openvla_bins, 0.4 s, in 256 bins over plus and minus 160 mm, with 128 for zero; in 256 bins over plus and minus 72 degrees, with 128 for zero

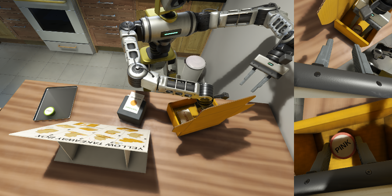R 312 63 711, 35 41 84, 28 81 -51, 49. L 442 -52 573, -45 76 47, -66 -63 40, 40. Base. Camera 660, 1 -53 -85

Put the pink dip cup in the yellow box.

128 128 128 128 128 128 136 128 128 128 128 128 128 92 128 128 128
